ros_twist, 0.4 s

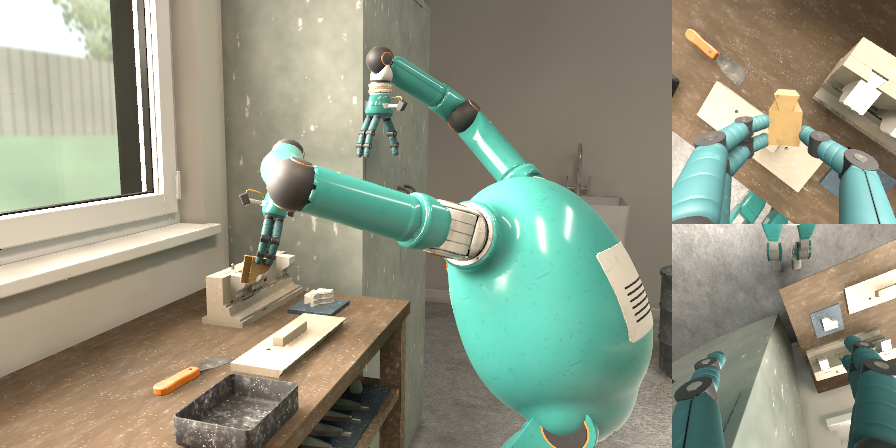R 436 -54 398, 0 0 -100, 0 100 0, 126, tips 0 -75 146, 12 74 147, -12 74 147. L 460 357 175, 6 28 -96, 76 -64 -14, 28, tips 0 24 145, 12 -22 146, -12 -22 146. Base. Camera -485 1278 448, 62 -77 -15, -78 -63 0

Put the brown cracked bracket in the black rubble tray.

right_twist: {linear: {x: 0.000, y: 0.000, z: 0.000}, angular: {x: 0.00, y: 0.00, z: 0.00}}
right_gripper: {position: 0.126}
right_thumb: {thumb_x: 0.000, thumb_y: 0.000, thumb_z: 0.000}
right_index: {index_x: 0.000, index_y: 0.000, index_z: 0.000}
right_middle: {middle_x: 0.000, middle_y: 0.000, middle_z: 0.000}
left_twist: {linear: {x: -0.178, y: 0.211, z: -0.038}, angular: {x: 0.29, y: -0.16, z: 0.63}}
left_gripper: {position: 0.013}
left_thumb: {thumb_x: 0.000, thumb_y: 0.000, thumb_z: 0.000}
left_index: {index_x: 0.000, index_y: 0.000, index_z: 0.000}
left_middle: {middle_x: 0.000, middle_y: 0.000, middle_z: 0.000}
cmd_vel: {linear: {x: 0.000, y: 0.000}, angular: {z: 0.000}}
